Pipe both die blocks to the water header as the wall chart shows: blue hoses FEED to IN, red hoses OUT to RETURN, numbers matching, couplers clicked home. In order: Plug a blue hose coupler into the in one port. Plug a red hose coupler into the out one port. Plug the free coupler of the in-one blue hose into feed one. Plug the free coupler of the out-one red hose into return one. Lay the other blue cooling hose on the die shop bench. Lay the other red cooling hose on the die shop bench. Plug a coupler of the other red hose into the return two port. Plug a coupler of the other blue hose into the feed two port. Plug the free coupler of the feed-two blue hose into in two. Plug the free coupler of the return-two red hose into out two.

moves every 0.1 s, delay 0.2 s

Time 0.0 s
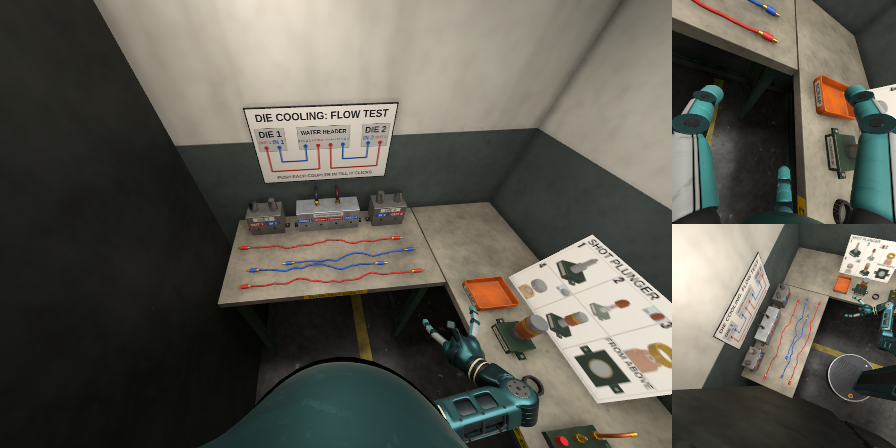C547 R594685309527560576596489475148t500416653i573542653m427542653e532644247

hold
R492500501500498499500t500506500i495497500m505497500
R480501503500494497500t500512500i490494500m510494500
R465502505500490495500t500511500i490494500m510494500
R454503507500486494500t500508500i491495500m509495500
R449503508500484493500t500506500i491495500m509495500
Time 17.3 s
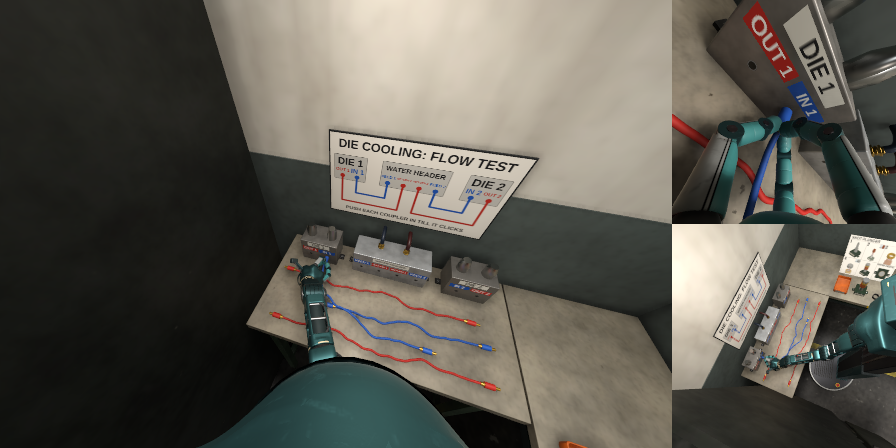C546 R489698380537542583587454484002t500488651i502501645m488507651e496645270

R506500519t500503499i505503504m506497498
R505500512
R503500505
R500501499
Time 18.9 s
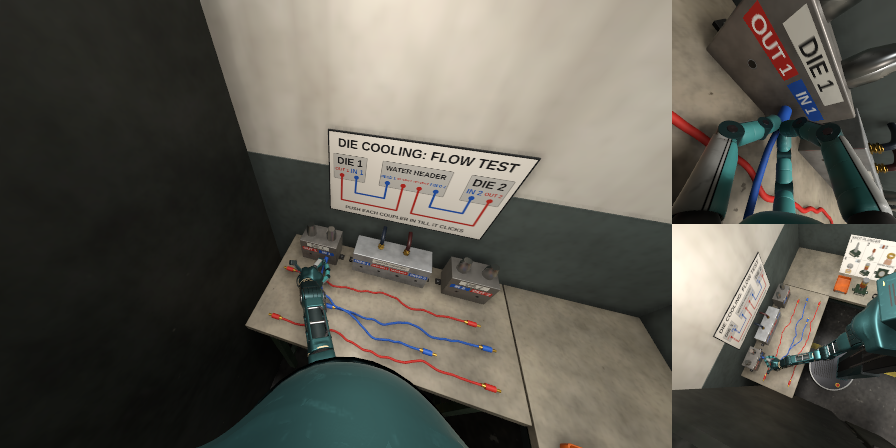C547 R488698377538540583587454483004t500487652i503502647m489507652e496646265

R496490492t500492501
R492480485500499500500t500497501i504502501
R485477479500493500500
R481479478501487499500t500501500
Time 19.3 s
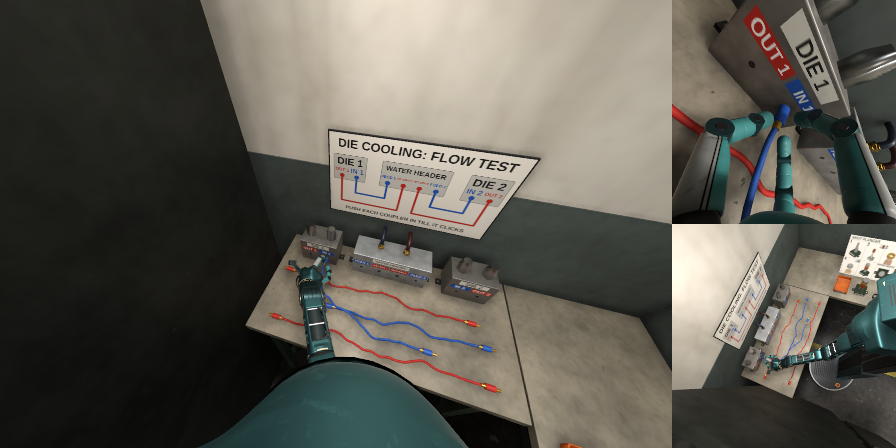C547 R487696375538541583587454483030t500476652i520512652m480511652e496646263

R479486481501483499500
R478493485501481500500
R476499489501480500500
R473502490501480500500
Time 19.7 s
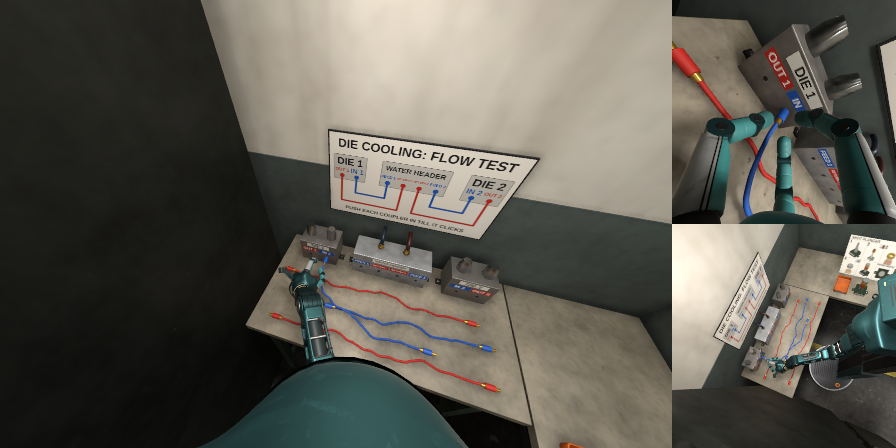C547 R480689368525540588588454496030t500477653i520512652m480512652e499649254

R464505493503481500500
R455510497504482500500
R449514502505485501500
R447516505506488501500
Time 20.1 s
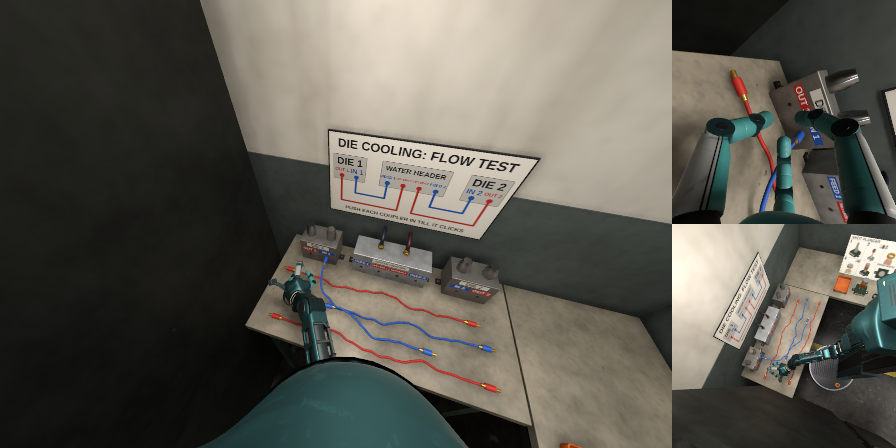C547 R465690364496537593586453522030t500477652i520512652m480512652e499649251

R448518506505489501500
R452519503504488501500
R468515495502485501500
R485511486500482500500
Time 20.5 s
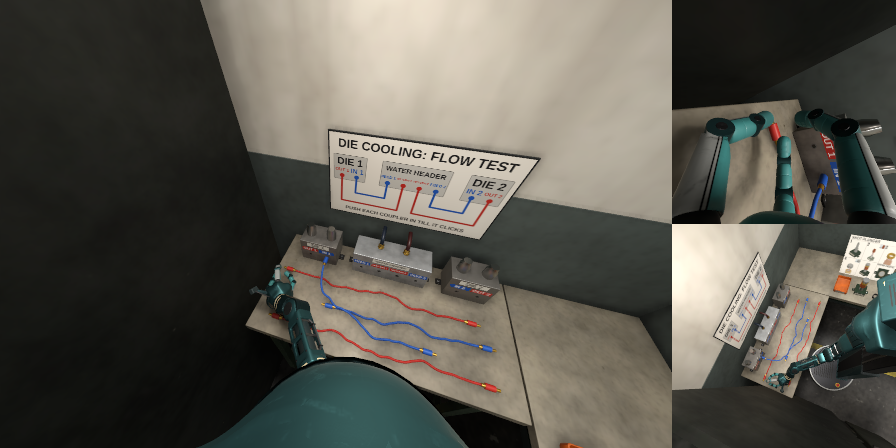C547 R443696366480530593581452533030t500477652i520512652m480512652e494647259

R500505481497480499500
R509503478496480498500
R515501477496481498500
R518500476495481497500
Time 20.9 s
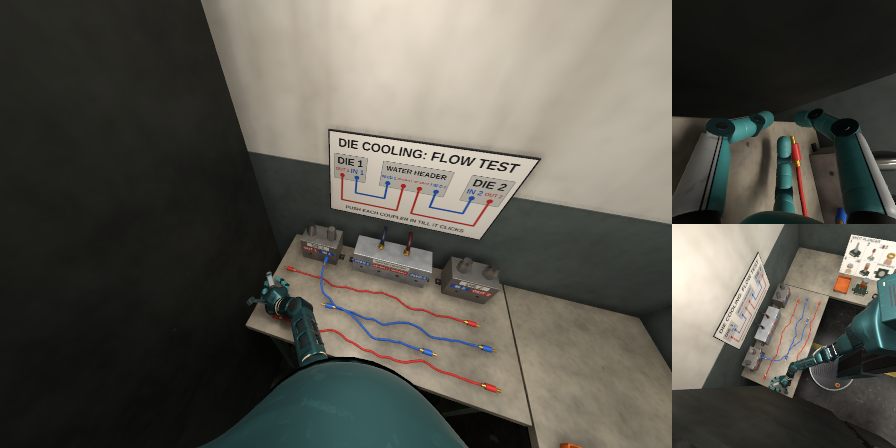C547 R437700360457531585570452553030t500477652i520512652m480512652e494646264

R520499476495481496500
R522498476495481496500
R524498475495481495500
R524498475496481495500
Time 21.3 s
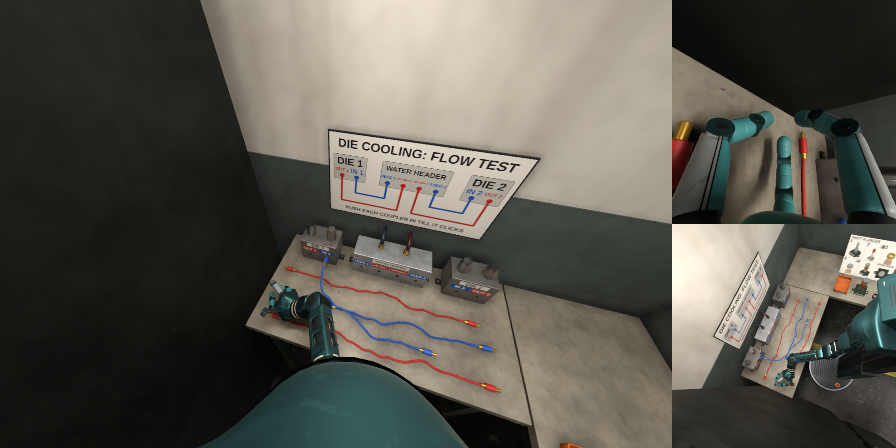C547 R444700349438538568551454573030t500477652i520512652m480512652e498647261

R523499475496482495500
R522499476496482494500
R521500476497481493500
R519501477497481494500
